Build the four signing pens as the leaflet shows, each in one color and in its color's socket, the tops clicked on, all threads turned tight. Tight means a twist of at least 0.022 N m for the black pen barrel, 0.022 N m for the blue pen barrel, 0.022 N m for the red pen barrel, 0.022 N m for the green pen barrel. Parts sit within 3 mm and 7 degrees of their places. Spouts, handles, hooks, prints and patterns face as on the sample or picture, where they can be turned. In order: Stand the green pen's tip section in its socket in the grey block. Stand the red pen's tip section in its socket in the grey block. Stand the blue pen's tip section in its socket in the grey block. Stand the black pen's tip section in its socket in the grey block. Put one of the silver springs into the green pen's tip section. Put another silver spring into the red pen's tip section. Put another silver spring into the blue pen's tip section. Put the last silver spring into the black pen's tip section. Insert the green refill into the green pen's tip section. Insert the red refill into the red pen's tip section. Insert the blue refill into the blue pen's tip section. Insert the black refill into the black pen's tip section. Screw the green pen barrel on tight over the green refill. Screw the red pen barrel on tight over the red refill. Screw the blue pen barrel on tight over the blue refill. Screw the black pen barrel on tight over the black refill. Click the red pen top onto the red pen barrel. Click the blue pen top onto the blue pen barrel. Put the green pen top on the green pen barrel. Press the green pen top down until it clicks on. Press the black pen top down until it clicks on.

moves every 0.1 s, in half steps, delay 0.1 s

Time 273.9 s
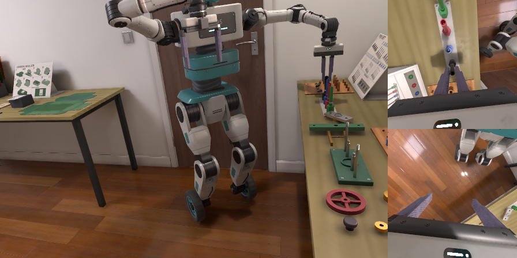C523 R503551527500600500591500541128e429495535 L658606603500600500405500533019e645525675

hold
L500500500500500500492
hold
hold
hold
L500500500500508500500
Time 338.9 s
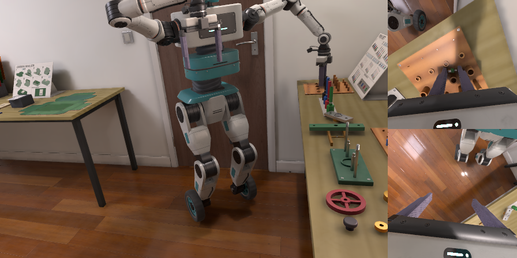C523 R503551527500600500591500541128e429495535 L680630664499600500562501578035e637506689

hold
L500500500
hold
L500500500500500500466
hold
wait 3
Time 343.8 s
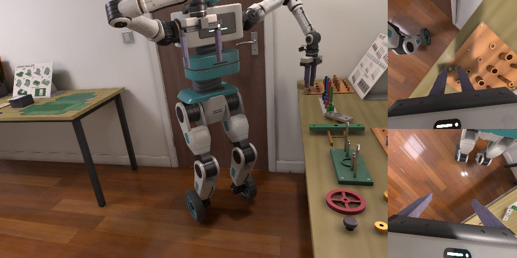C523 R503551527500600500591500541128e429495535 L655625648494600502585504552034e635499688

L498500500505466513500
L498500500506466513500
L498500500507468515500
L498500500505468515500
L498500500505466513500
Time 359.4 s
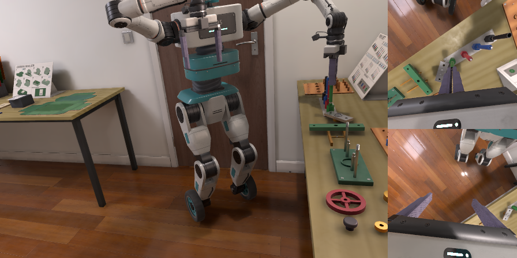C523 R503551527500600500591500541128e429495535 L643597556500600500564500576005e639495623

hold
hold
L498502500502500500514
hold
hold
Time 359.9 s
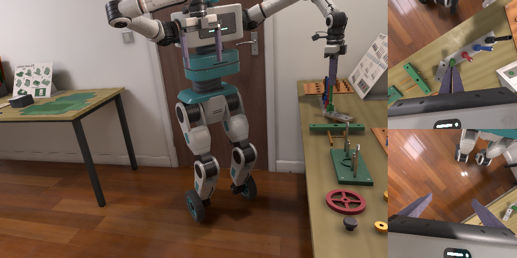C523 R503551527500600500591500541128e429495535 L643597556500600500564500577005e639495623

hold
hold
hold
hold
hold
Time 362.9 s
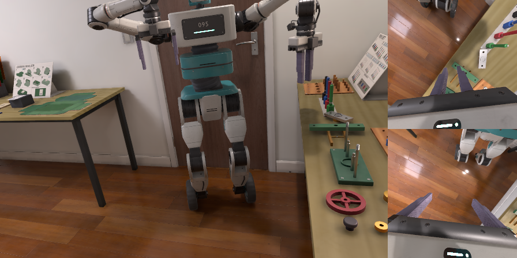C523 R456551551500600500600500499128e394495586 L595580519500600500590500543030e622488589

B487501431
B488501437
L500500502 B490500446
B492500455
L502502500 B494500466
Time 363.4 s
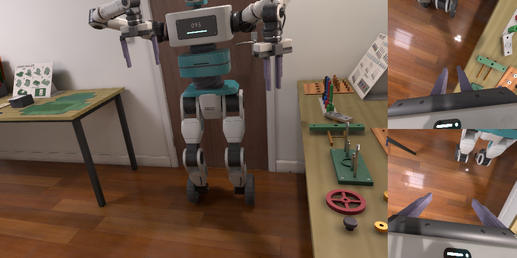C523 R435551573500600500597500475128e383495623 L563580509500600501598500520030e604488569

R502500498 B496500477
L504500499 B498500489
R502500498 L504500499
hold
hold
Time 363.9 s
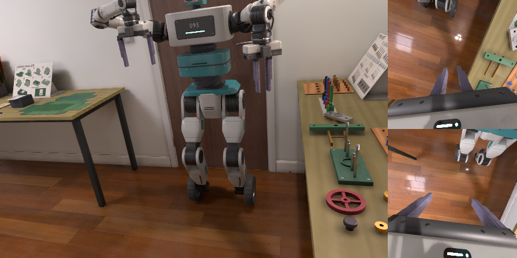C523 R431551579500600500595500470128e382495634 L556580508500600500599500515030e598488564

hold
hold
Le508512499
Le518526497
Le524536496
Le521538494
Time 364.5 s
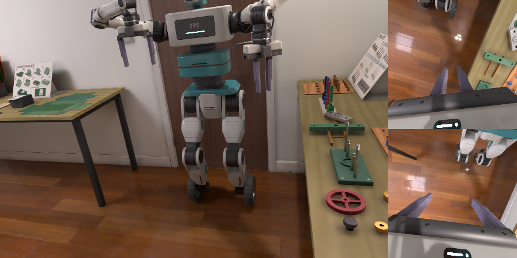C523 R431551579500600500595500470128e382495634 L556580508500600500599500515030e602493564

Le519540494
Le518538497
Le513536495
hold
hold
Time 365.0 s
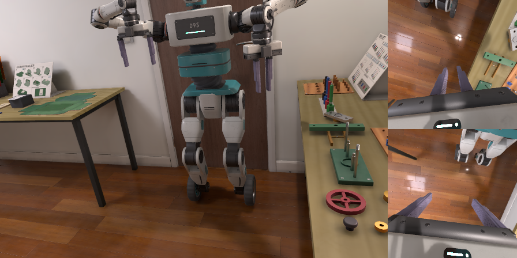C523 R431551579500600500595500470128e382495634 L556580508500600500599500515030e606501563

hold
R488506510500504500500 L512500512500498500493
R475512521500508500500 L527500526500494500500e526490522
R460518536500510500500 L542500541500492500500e539482535
R446524547500514500500 L553500553500490500500e550478550
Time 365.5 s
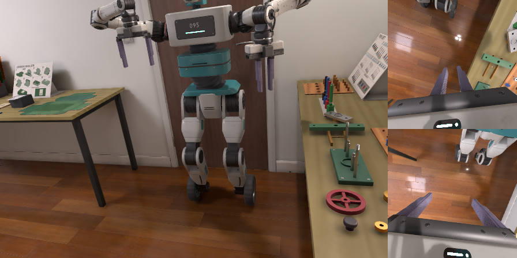C523 R428553582500600500594500466128e379498640 L560580512500600500598500518030e611500568

R436528552500518500500 L562500562500488500500e562494560
R433530557500518500500 L567500567502486500500
R432530559500518500500 L570502568502484500500
R429530558502520502500 L572502568502486498500
R429530558502520502500 L570500568502486498500
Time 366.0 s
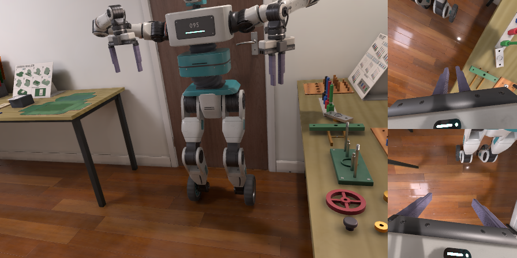C523 R409561597501600499587499451128e372510663 L577580529499600500595501530023e630507587

R431532557500518502500 L570502568502486498500
R434532561500518502500 L570504568502486498500
R437532565502520500500 L570506568502484498500e520618576
R446532569500522500500 L560516572502480498500e509604580
R455534575500522502500 L549530578502478498500e504574587
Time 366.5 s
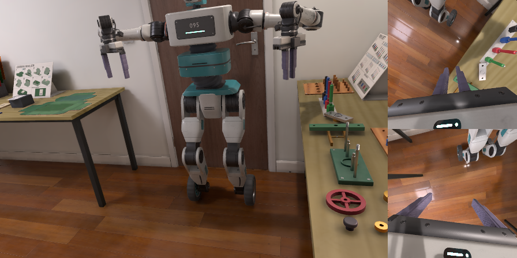C523 R393569612501600500578499437128e374521682 L593581546499600499591501541023e638533604

R470536581500520502500 L531546578504474497500e501548585
R481536585502520502500 L516558576504472497500e495540584
R492536587502522500500e559522589 L503566571502472498500e489538583
R496536588500522500500e570496593 L496570566502472498500e485536582
R498536588500522502500e578478593 L495574560500474498500e480530577
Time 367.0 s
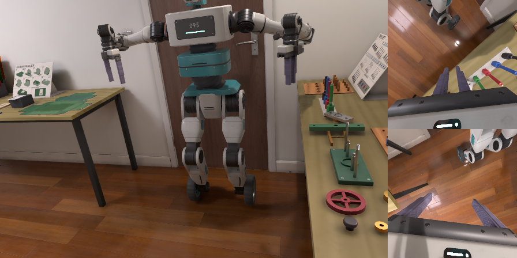C523 R385579634501600499563499422128e387533706 L600594566500600499579500562023e637549628

R498534588502520502500e585468584 L493580552500476498500e473534574
R498534588502520500500e589476573 L491586538500480498500e472532560
R498534586500520500500e591494563 L489590527500482498500e477522543
R498532578500518500500e584506548 L491594518500484498500e483516530
R500526565500516500500e569504532 L490594512497484496500
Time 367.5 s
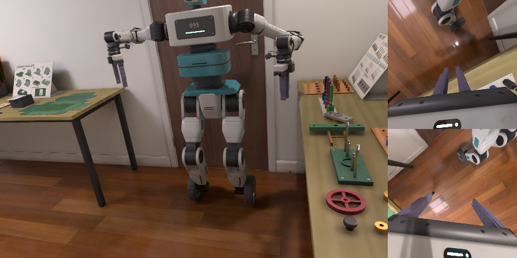C523 R384590660500600499545499411128e415528731 L597620579502600499562499578023e629558647

R500518545502512500500e547506522 L490594510497484496500
R499510529502506500500e527500511 L490594510497486496500
R500506512e511500504 L490594510495486497500
R501502504500502500500 L488594510495486497500
L488592510497486496500
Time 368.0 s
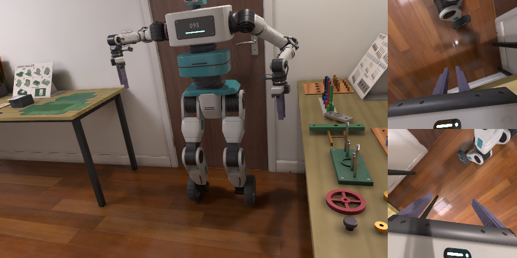C523 R384593669500600500538500408128e422529734 L594646582506600497550499586023e623567650

L490592510497486496500
L490594510497486496500
L490594510497488496500
L489594508497490494500e457540500
L489594506497492492500e456540494
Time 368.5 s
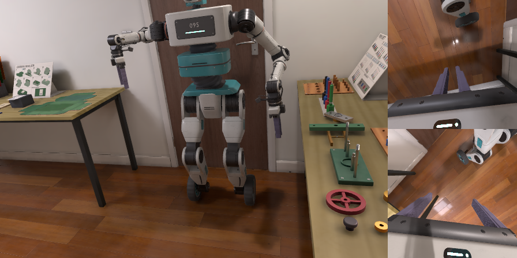C523 R384593669500600500538500407128e422529734 L591672585510599496539499592023e611579651

L491594504497492492500e453540490
L491592504497494492500
L491592504497494492500
L489592504497494492500
L491582504497496494500
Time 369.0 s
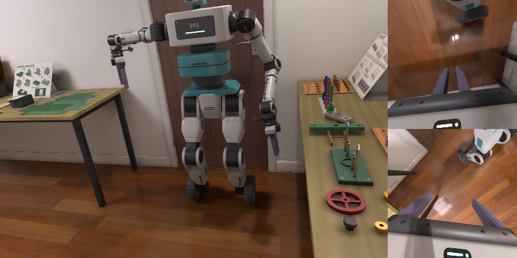C523 R384593669500600500538500407128e422529734 L589696586517598495534499594023e599588648

L492566503497496496500
L496546503497498496500
L496530503
L498514500
L500502500500498500500
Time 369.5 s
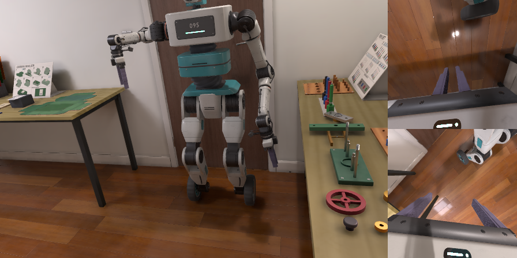C523 R384593669500600500538500407128e422529734 L587713587521597493531500595023e589594642

hold
L500500500
hold
R500506500 L500506500e506504497
R500518500e498514498 L500516500e506516499
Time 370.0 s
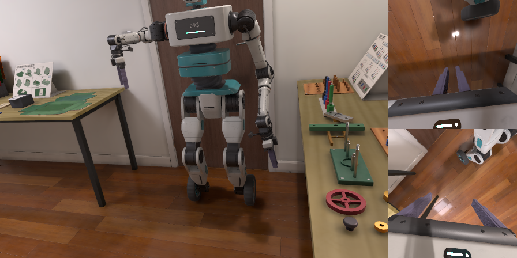C523 R384593669500600500538500407128e422529734 L587713586521597493530500595023e588594642

R500528500e498526498 L502528500e502528500
R500538500e498536498 L500538500e500536500
R498548500e498540500 L500548500e495542497
R498550500e498542500 L500550500e495544495
R500544500e498540500 L500544500e498542498
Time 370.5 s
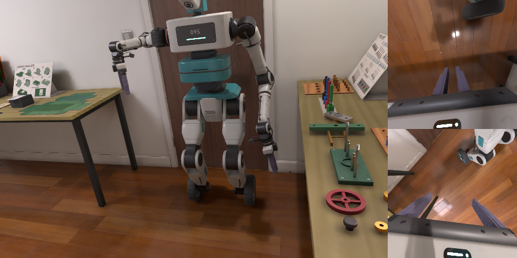C523 R384604669500600500538500407128e422537734 L587723586521598493530500595023e588602641

R502542500e498542500 L500542500e500542500
R502542500e500542500 L500542500e500542500
R500542500e500542500 L500542500e500542500
R500542500e498542500 L500542498e500542500
R500542500e498542500 L500542500e500542500
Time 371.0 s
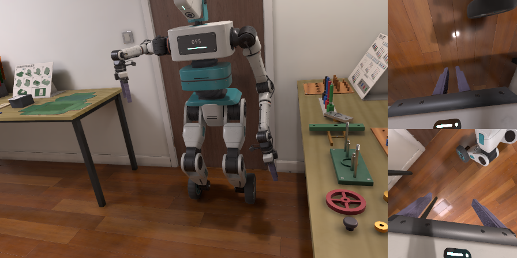C523 R384616669500600500538500407128e422548734 L587735587521597494530500595023e588614640

R500540500e498542500 L500540500e502540500
R500540500e498542500 L500540500e502540502
R500540500e500542500 L500540500e500542502
R500540500e500542500 L500540500e500542502
R500542500e500542500 L500542500e500542500
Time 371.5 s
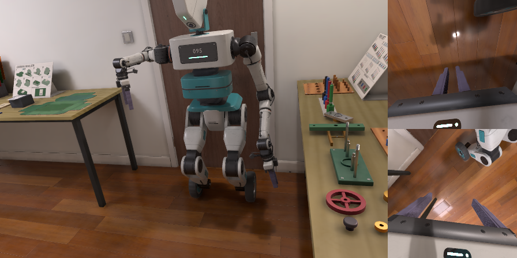C523 R384628669500600500538500407128e422562734 L587748586521597493530500595023e588628641

R500542500e498542500 L500542500e500540502
R500538500e498542500 L500538500e503540504
R500528500e498542500 L500528500e508538509
R500518500e498528500 L500518500e505524507
Re500510500 L500508500
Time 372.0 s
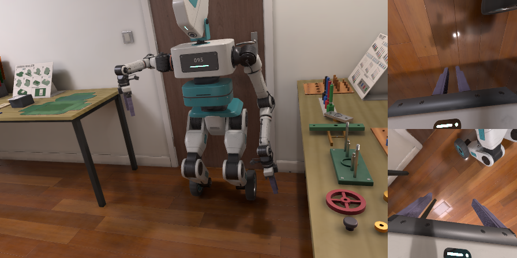C523 R384637669500600500538500407128e422573734 L587756586521597493530500595023e589638642

hold
hold
hold
L496504491
L494506477
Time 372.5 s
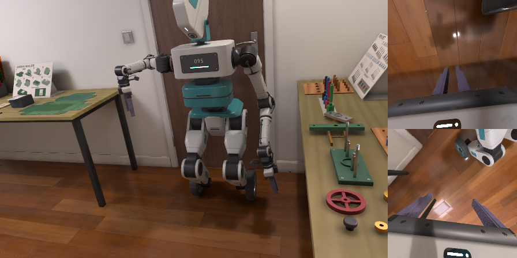C523 R384637669500600500538500407128e422573734 L587757586521597493530500595023e589638641

L490508465
L486508460
L490506467
L494504481
L499502492
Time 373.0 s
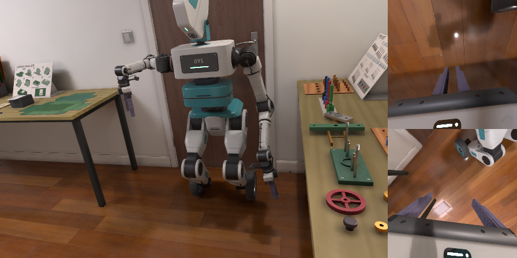C523 R384637669500600500538500407128e422573734 L584759577521597494530500595023e585640633

hold
L500500500
hold
L500502500
R500508500e500506500 L500508500e502506500
R500518500e500518500 L500518500e502518500
R500530500e500532500 L500530500e502530502
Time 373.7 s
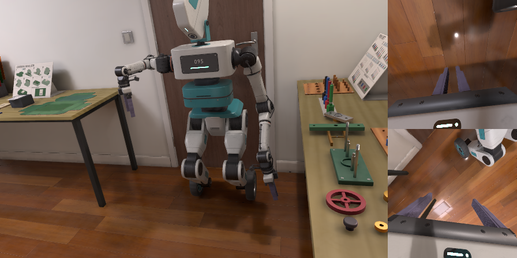C523 R384639669500600500538500407128e422575734 L584761577521597493530500595023e585642633

R500540500e500540500 L500540500e500540500
R500550500e500544500 L500550500e497544496
R500554500e500544500 L500556500e495544493
R500548500e500542500 L500548500e497542496
R500542502e500540500 L500540500e500540502
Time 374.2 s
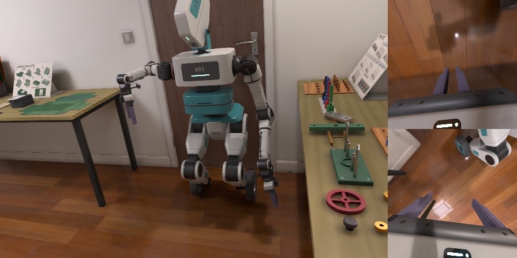C523 R384652669500600500538500407128e422586734 L584774577521597494530500595023e584654632

R500540502e500542500 L500540500e500540502
R500540500e498542500 L500542500e500540500
R500542500e498540498 L500540498e500540500
R500542500e498540500 L500540498e500540502
R500538500e498542500 L500540500e501542504
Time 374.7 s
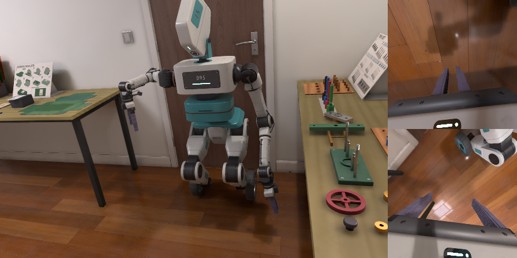C523 R384662669500600500538500407128e422595734 L584784577521597493530500595023e584663632

R500542500e498544500 L498542500e500542502
R500542500e498542500 L500542500e502542502
R500544500e498544500 L500544500e500542500
R500540500e498544500 L500540500e502542502
R500532500e498542500 L500532500e506540509
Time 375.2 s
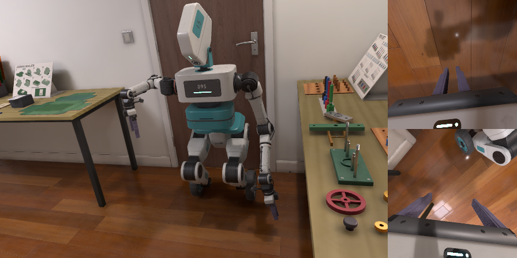C523 R384675669500600500538500407128e422609734 L584797577521597493530500595023e584677632

R500520500e498532500 L500520500e508528509
R500508500 L500508500
hold
hold
L500502500
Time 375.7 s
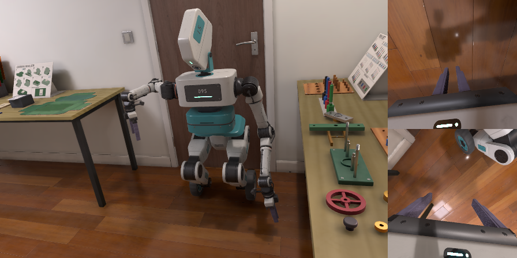C523 R384677669500600500538500407128e422613734 L584799577521597493530500595023e585681633

hold
B500500501
B500500504
B500500510
B500500517
B500500524
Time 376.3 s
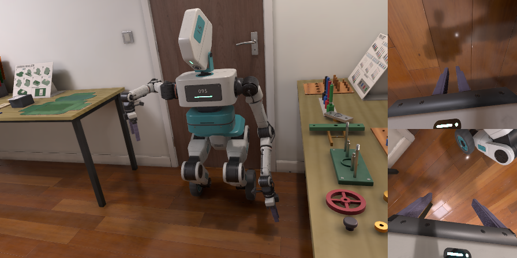C523 R384678666500600500541500409128e420613732 L586799579522597494527500596023e586681635

L500500502 B500500531
R500500498 B500500537
B500500543
B500500549
B500500554
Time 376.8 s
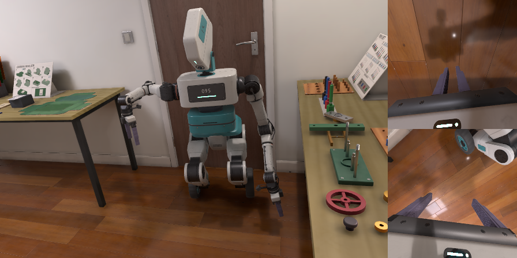C523 R383677646500600500554500416128e409613717 L597799591522597497513500599023e588681647

B500500559
L502500502 B500500564
B500500569
B500500572
R502500498 B500500575
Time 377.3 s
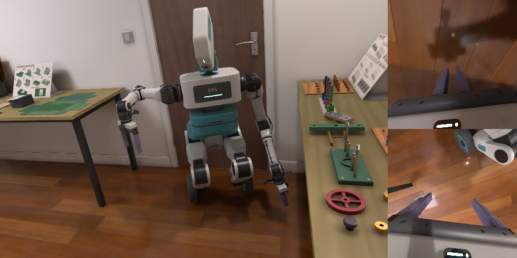C523 R390678615500600500573500432128e397613690 L610799615522598503488500599023e588681666

B500500578
R500500500500498500500 B500500580
B500500582
R500500500 L500502500500500498500 B500500583
B500500583
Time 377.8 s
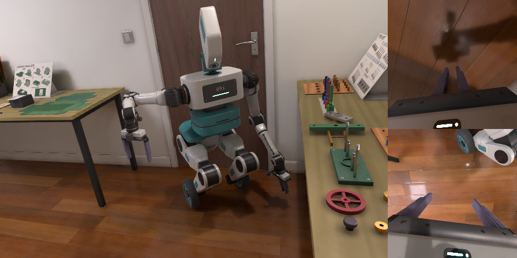C523 R405678583500600500589500455128e392613661 L618799644520597509461500592023e583681685

B500500583
B500500583
B500500582
B500500580
B500500577
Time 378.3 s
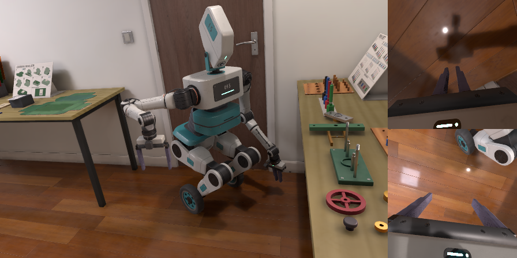C523 R433678554500600500599500485128e396613623 L616799678517597515434500575023e570681706

B500500574
B500500571
B500500567
B500500563
B500500558
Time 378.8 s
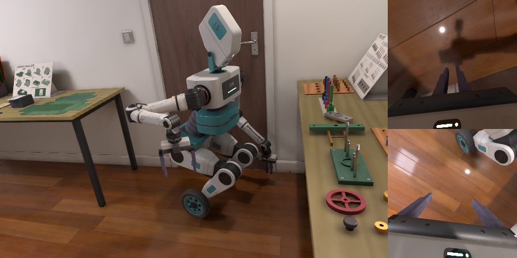C523 R464678537500600500599500513128e410613593 L606799706513597519416500555023e553681721

B500500553
R498500500 L500500498 B500500548
B500500542
B500500535
L502500500 B500500529
